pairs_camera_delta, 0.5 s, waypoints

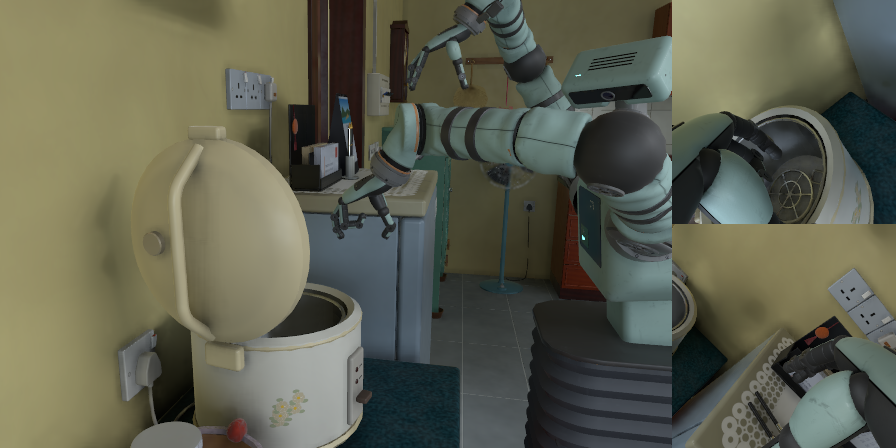R 198 -271 1047, 0 98 21, -97 -4 22, 81, tips 13 -10 103, 18 89 104, 3 90 105. L 45 19 896, 9 93 37, 98 -1 -22, 42, tips 13 -2 99, 13 -77 100, 5 -36 62. Camera 527, 0 -98 -21

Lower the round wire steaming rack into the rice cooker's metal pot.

R: position x=+0 y=+0 z=+0 rotation rx=-0.1 ry=+0.0 rz=+0.1 | L: position x=+8 y=+0 z=+0 rotation rx=-0.5 ry=+0.3 rz=-0.4 thumb thumb_x=+0 thumb_y=-1 thumb_z=+0 index index_x=+0 index_y=+1 index_z=+0 middle middle_x=+0 middle_y=+0 middle_z=+0
